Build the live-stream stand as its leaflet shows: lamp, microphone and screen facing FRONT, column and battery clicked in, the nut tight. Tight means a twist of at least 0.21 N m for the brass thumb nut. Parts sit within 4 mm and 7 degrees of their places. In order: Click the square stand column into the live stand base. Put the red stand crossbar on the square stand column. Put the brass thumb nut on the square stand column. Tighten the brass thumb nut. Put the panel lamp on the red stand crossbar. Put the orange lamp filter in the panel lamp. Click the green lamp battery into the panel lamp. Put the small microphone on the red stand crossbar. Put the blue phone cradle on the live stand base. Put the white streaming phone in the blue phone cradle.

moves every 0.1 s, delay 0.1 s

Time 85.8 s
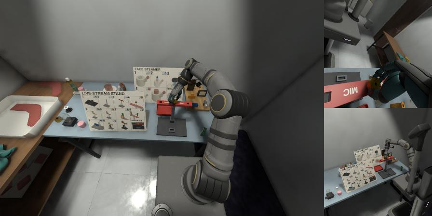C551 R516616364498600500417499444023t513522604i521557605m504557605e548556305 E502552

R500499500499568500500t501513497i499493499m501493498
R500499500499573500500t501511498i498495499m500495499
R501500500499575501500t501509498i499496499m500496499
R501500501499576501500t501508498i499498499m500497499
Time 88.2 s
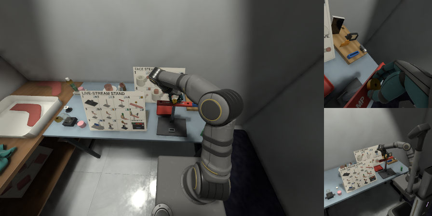C551 R516616364498600501600502504026t511520604i520558605m505558605e535549298 E502552

R501498499501443500500t500498500m500502500
R501499499501433500500t500496500i500504500m500504500
R501499499501429499500t500495500i500505500m500504500
R500500499501428499500t501497500
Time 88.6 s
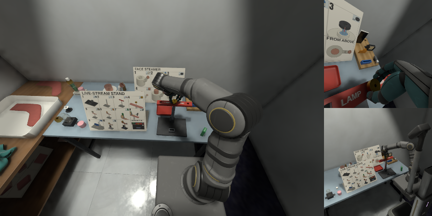C551 R516616365498600501589502545031t512517604i520559605m505560605e537543285 E502552

R500500499501433500500m500502500
R501499500502441500500i500501500
R502498502503449500500
R502498503503453500500
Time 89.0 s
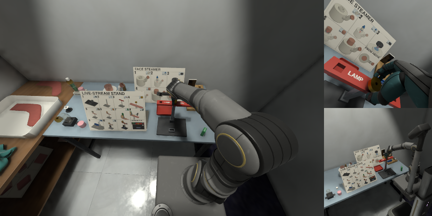C551 R516616364498600498526503596038t513514604i520564605m505564605e534539269 E502552

R502498503503455501500
R502498503502455501500
R502498502502455501500
R501499502502448501500
